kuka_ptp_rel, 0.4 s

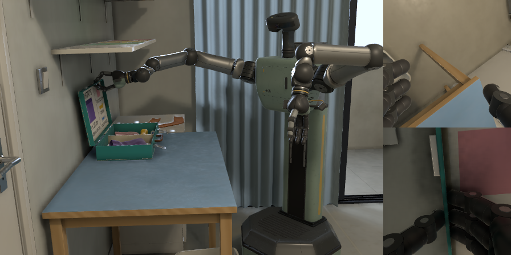R joints 116 48 -124 69 -30 -46 -49, 831 -577 1098, 77 -62 -14, -11 9 -99, 0, tips 0 -9 144, 23 9 146, 0 9 145, -23 9 145. L joints 134 61 -124 99 -78 -1 -35, 600 457 970, 41 18 -90, 84 32 44, 81, tips 0 50 145, 23 -49 147, 0 -49 146, -23 -49 147. Torso joints 589. Base. Camera 1736 1293 1352, -61 -76 -24, -77 63 -3

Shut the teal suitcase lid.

R: PTP_REL {A1 1.68, A2 2.36, A3 0.39, A4 6.32, A5 -1.67, A6 -4.32, A7 1.08}
R: GRIP(0.0)
R: SET_index({index_x 0.0, index_y -1.5, index_z 0.4})
L: GRIP(82.4)
